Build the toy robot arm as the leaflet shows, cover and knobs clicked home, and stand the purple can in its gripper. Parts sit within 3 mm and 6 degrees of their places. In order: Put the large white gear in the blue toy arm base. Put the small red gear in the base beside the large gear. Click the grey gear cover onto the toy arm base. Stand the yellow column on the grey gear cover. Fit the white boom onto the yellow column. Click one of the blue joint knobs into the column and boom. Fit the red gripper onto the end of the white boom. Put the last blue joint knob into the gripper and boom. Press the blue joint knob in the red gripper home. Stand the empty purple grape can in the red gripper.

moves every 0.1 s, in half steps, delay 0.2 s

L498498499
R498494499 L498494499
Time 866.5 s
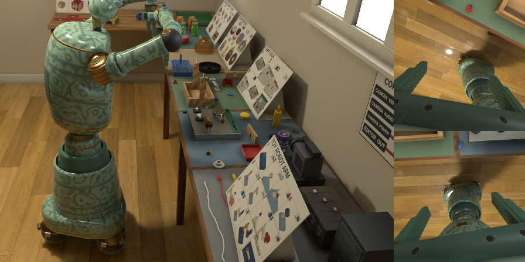C530 R469679723500600499533499406110e481629652 L445672810500600499534499406110e381640837

R496480498e490478497 L496482498e492474494
R496464498501500498500e484460497 L496466498501500498500e489456490
R495452497e480450495 L495450497e490446488
R495452497e481452498 L496450498e494448490
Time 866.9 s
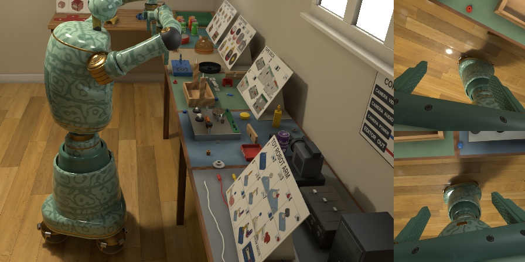C530 R469675723501600500533499406110e479625651 L445668810501600499534499406110e380635836

R500458500e483454498 L500458500e494452490
R502466501e487460498 L500466500e495458493
R500462500e487458498 L498462499e495454493
R498456499e486454497 L498456499e495450491
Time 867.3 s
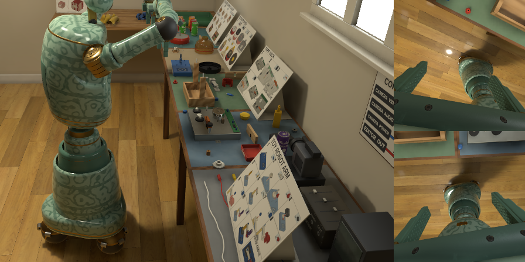C530 R468666723501600500533499406110e476615651 L444659810501600499534499406110e379625834

R498456499e485452499 L498456499e495450491
R500456500e485452499 L500456500e495450491
R502458501e487454500 L502458501e498450490
R500466500e489460499 L502464501500500500500e499454493
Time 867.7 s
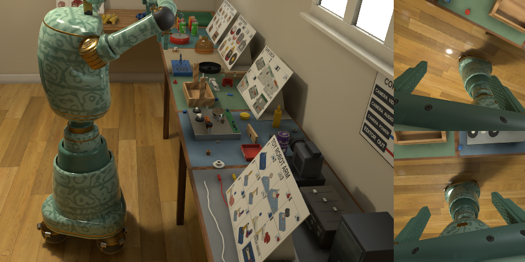C530 R468656723501600500533499406110e472605651 L444649809501600499534499406110e377614832

R500478500e493468501 L501476498e498462495
R502490501499500502500 L500492500499500502500
R502498501
hold
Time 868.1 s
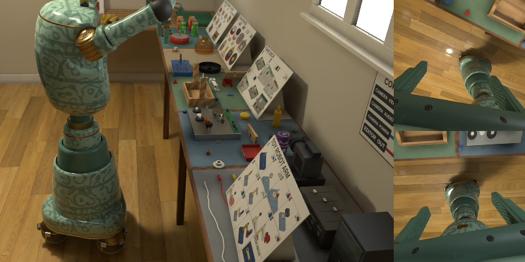C530 R468651723500600499533499406110e471598651 L445644809500600499534499406110e377606831

hold
hold
R511500477501508498500 L506514483501512498500
R528502451500516500500 L514536467501526498500
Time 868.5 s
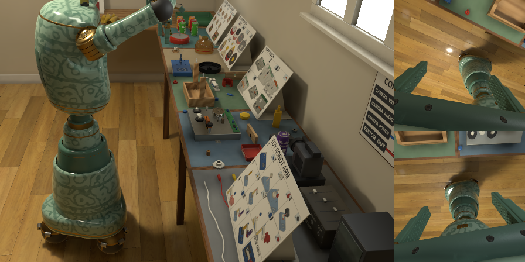C530 R469651723500600499533499406110e471599651 L445645810500600499534499406110e377606831

R546504422500524500500 L524560445500540500500
R558506404500532500500 L530574430500550500500
R563508393500536500500 L532584424500556500500
R565508389500538500500 L533588423500560500500
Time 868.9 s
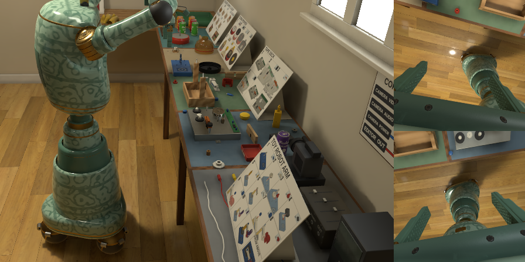C530 R477653708500600500516500401110e471601636 L450657799500600500507500400110e385611831

R566506387500538500500 L535590419501562498500
R567506386498538499500 L534590416499562497500
R566508383498540499500 L534592416498562499500
R557510383498540499500 L535592419500562500500
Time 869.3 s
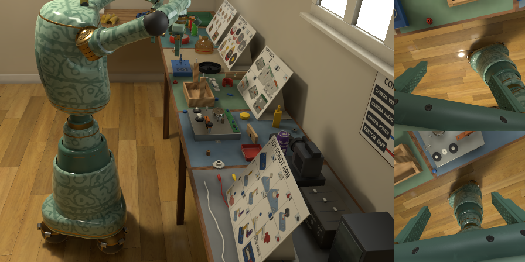C530 R491655684500600500488500401110e467605616 L457676782500600500463500407110e400621828

R535516377497540501500 L535592419501562498500
R515520372498540499500 L535592419499562497500
R499522369500538500500 L533586423499558497500
R490522369500538500500 L530578430501552498500
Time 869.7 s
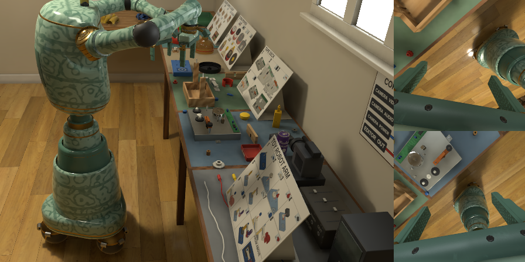C530 R499658658500600500460500408110e459612599 L464696765500600500426500433110e415635818

R486524369498538499500 L522562446501542498500
R485524370497538501500 L516542463499528497500
R486524373497538501500 L509520482499514497500
R484526372497538501500
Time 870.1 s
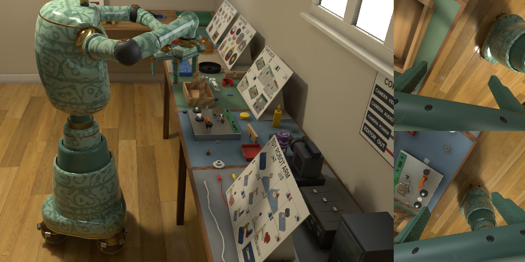C530 R497663630500600501436501423110e445624582 L469709753500600500409500459110e423646809

R472530373497538501500
R458534380499538502500e429574468 L500498500500500500500
R440536391499540502500e412560471 Le501498498
R422538400497538501500e399540474
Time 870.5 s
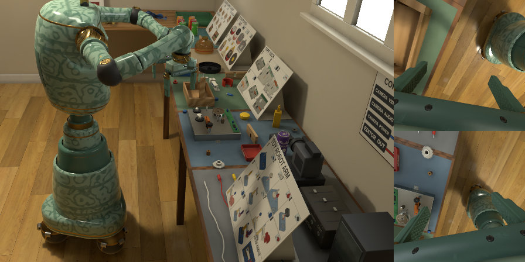C530 R491670604500600502418501443110e430641574 L470710752501600500408501461110e423647808

R416540404496538500500e386524478 L497500501
R415538405497538501500e384508486
R415538405497536501500e385494493
R415540405497536501500e390486502 Le500498500
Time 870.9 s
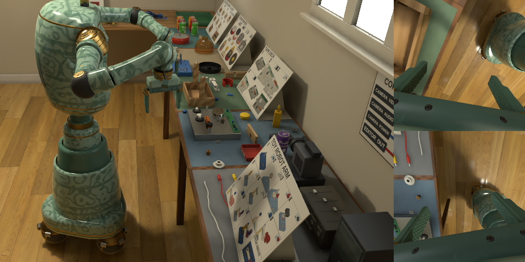C530 R474679584500600502405501468110e407647569 L470710752501600500408501461110e423646808

R418538412499536502500
R427534420499532502500
R444526437500524500500
R459518456500516500500e463494509
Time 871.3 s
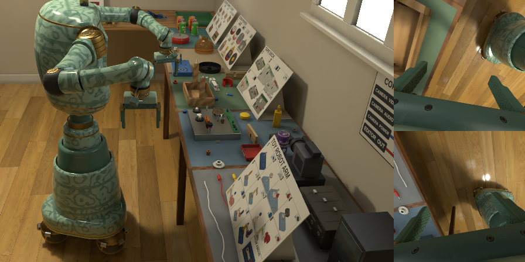C530 R457687565500600501400500494110e386646571 L470710752501600500408501461110e424646808

R479508479499508502500
R492502494497504501500
hold
hold
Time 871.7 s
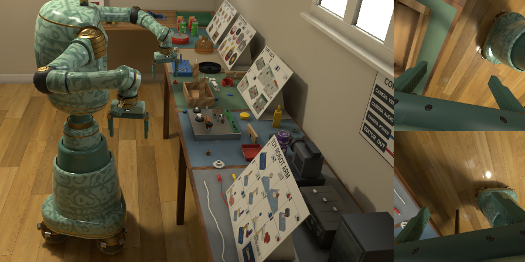C530 R451690559500600501400500501110e381645572 L470710752501600500408501461110e423646808

hold
B502495496
B506487488
B511477479
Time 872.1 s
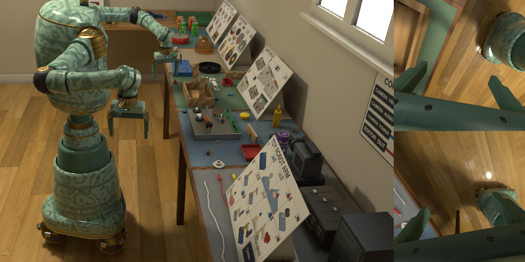C530 R451689559500600501400500502110e381645571 L470710752501600500408501461110e425646807

B515468470
B518459463
B520452457
B523446451
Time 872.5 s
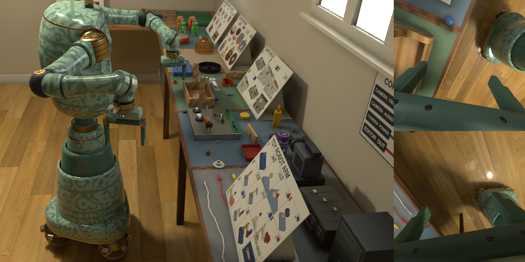C530 R449690542500600501401500510110e380645560 L484710732501600500405501469110e443646792

B525441446
L501500498 B526438445
B527435443
B526436443
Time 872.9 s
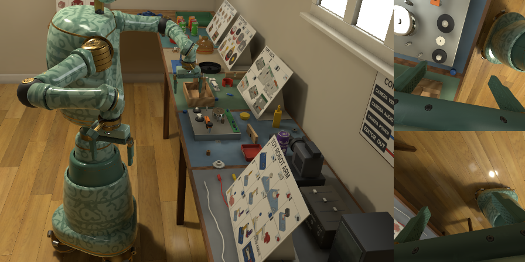C530 R441690511500600501403500525110e376645540 L505710694501600500401501484110e474646759

B525439445
B524443448
B523447452
B520453458
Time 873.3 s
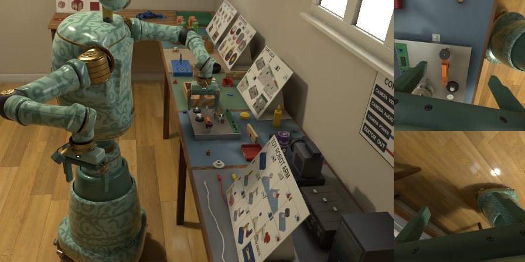C530 R428690480500600501409500541110e368645519 L521710650501600500400501500110e501646719

B517461465
B513470473
B510479481
B505490490
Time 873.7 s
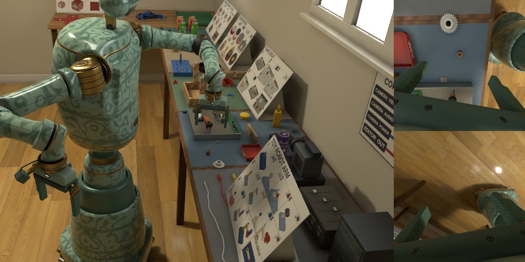C530 R416690460500600501414500551110e361645506 L527710619501600500401501511110e515646691

hold
hold
hold
hold
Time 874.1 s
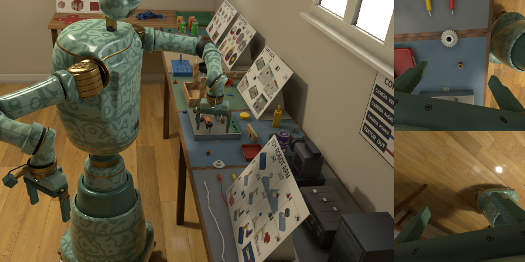C530 R414690458500600501415500552110e360645505 L528710615501600500401501513110e517646687

hold
hold
L500502500500500500492
L506518496
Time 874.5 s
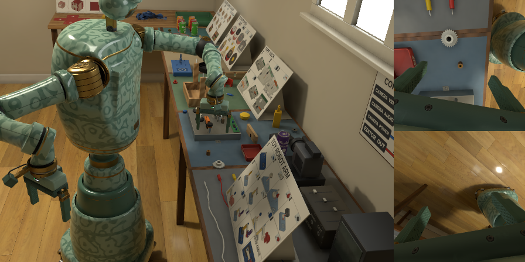C530 R414690458500600501415500552110e360645505 L528710615501600500401501513110e517646687

L513540491500500500485
L520564485
L527582482500500500486
L529590481
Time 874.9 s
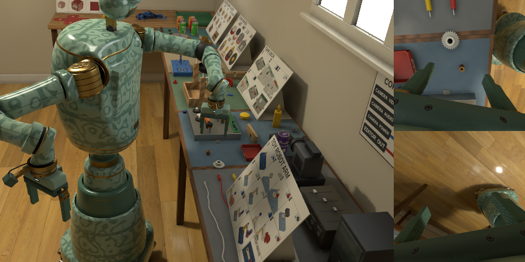C530 R414690458500600501415500552110e360645505 L531718613500600500401500513087e516652684

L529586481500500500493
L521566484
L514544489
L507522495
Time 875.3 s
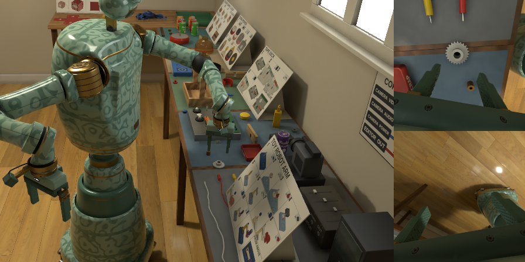C530 R414690458500600501415500552110e360645505 L537735609499600501401499513066e513663675

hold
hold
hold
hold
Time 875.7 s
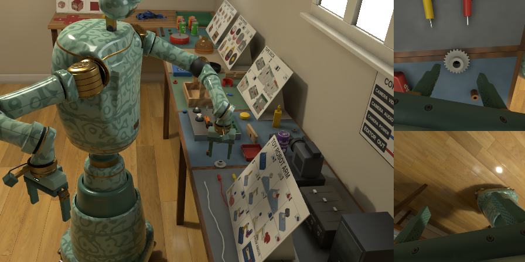C530 R414690458500600501415500552110e360645505 L538738608500600500401500513066e513664674

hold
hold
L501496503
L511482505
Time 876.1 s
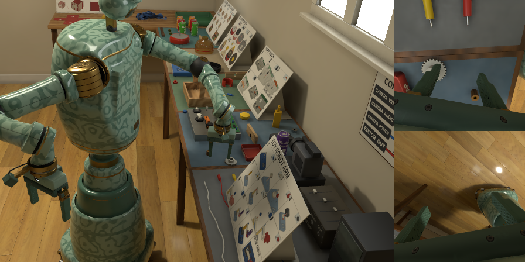C530 R414690458500600501415500552110e360645505 L538738608500600500401500513066e513664674

L523470507500504500500
L547478514499512502500
L561496521499520502500
L551514518500516500500
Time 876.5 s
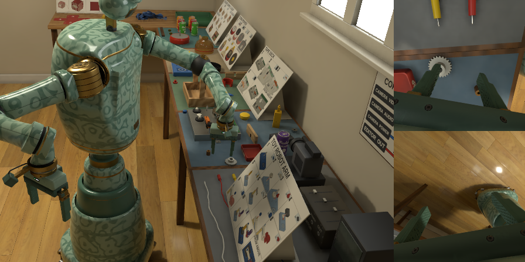C530 R414690458500600501415500552110e360645505 L543734610500600500401500517066e514662674

L531524510
L512518503
hold
hold
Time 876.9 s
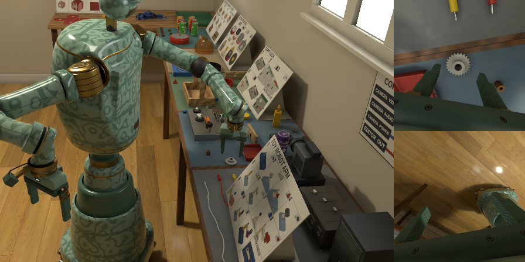C530 R414690458500600501415500552110e360645505 L551738612499600500403500524066e513664672

L500500500
hold
L500502500500502500484
L499516497
L499530497502500501500
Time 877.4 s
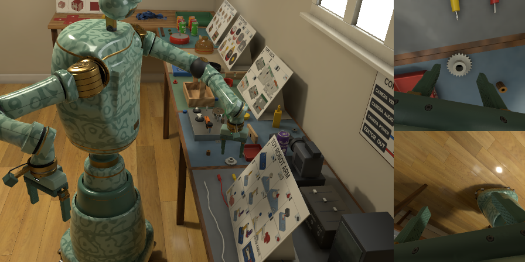C530 R414690458500600501415500552110e360645505 L551738612500600500403500524051e513664672

L499532497
L500524500
L499518502
L500512500
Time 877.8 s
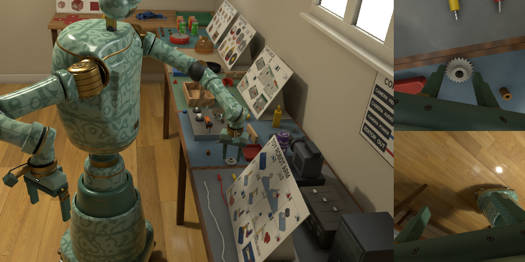C530 R414690458500600501415500552110e360645505 L551744612499600501403499524050e511668668

hold
hold
hold
L499500502500500500470
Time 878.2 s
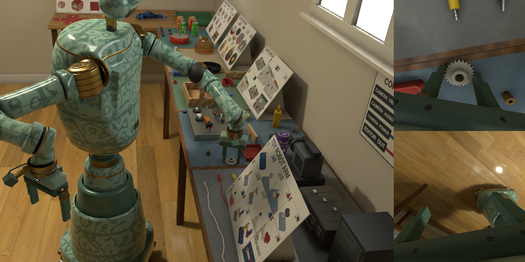C530 R414690458500600501415500552110e360645505 L551746612499600501403499524050e511668668

hold
hold
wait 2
L500500500500500500493
L500500500500500500504
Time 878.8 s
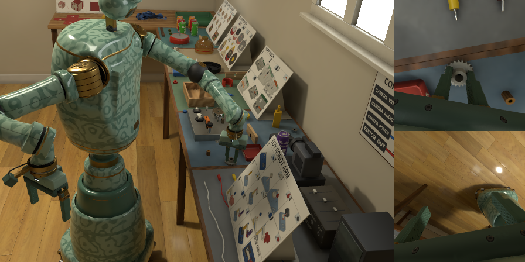C530 R414690458500600501415500552110e360645505 L551746612500600500403499524025e511668668

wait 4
L496480503
L492456507
L479434516500508500500
L463420526499518502500
L451410536499536502500e514448576
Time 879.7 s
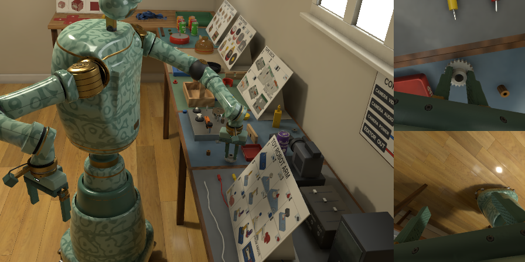C530 R414690458500600501415500552110e360645505 L549738613500600500403500526025e513665674

L445408540501550503500
L446412538501550503500
L450422534501542503500
L462440528502532501500
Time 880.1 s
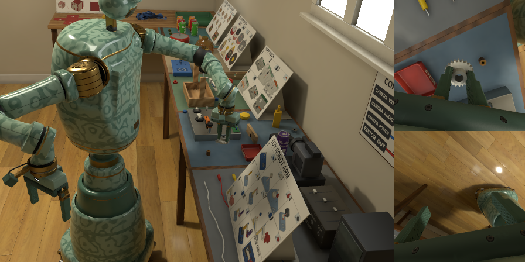C530 R414690458500600501415500552110e360645505 L538719621500600500416501554025e515654690

L473458518502522501500
L487478509501512503500
hold
hold
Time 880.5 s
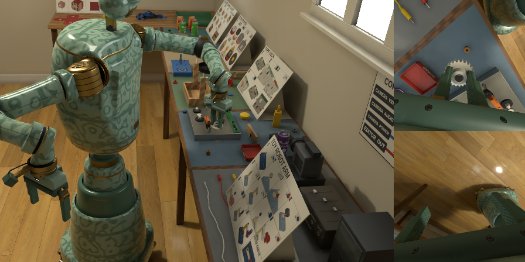C530 R414690458500600501415500552110e360645505 L532709625500600500426500568025e514649696

hold
hold
B499501500
B497505500
B495509500
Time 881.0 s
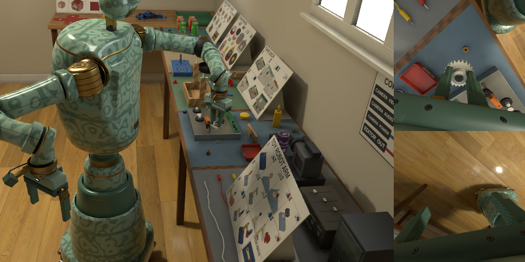C530 R414690458500600501415500552110e360645505 L532710625500600500426499568025e514649696

L498498504 B494512500
B492516500
B489520500
B487523501
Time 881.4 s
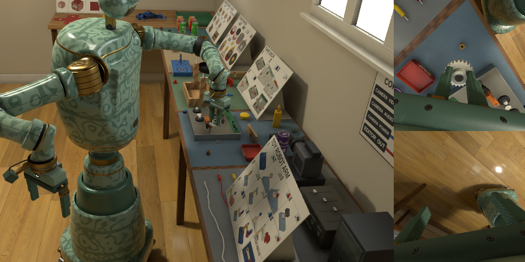C530 R413690463500600501415500552110e359645510 L530709631500600500426499568025e513649701

B486526501
B484529501
B482532501
B481535501
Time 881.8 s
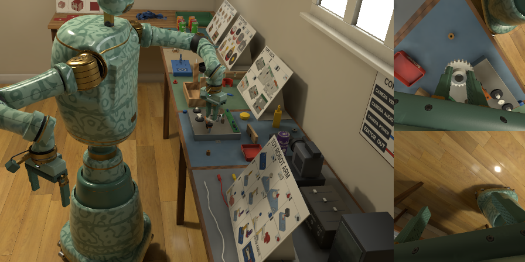C530 R409690475500600501414500552110e355645522 L526709643500600500426499568025e509649713

B480538500
B478541500
B476543501
B476545501
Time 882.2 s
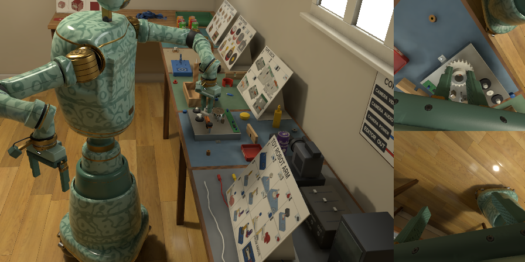C530 R404690492500600501414500552110e349645539 L521710660499600500426499568025e503649731

B475546501
B474548501
B473549501
B472550501
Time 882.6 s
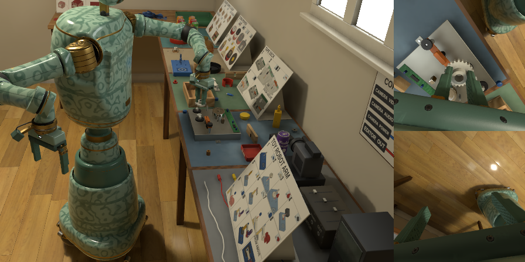C530 R397690514500600501414500551110e343645560 L514710682499600500426499567025e496649753

B472551502
B471553502
B472552501
B471553501
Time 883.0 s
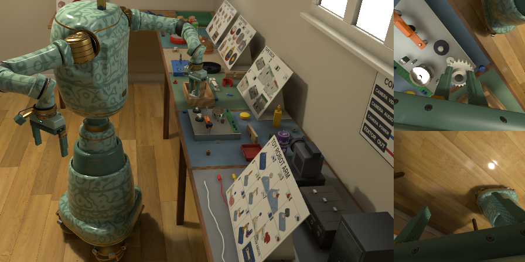C530 R390690538500600501414500551110e336645584 L506709707500600500426500567025e487649777

B472551501
B472551501
B472552501
B473550501
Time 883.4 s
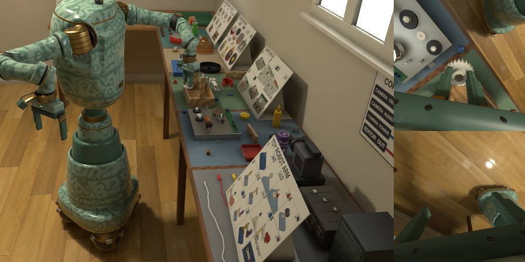C530 R383690562500600501414500551110e328645608 L498709731500600500426499567025e479649801

B474549501
B474547501
B475545501
B476543501
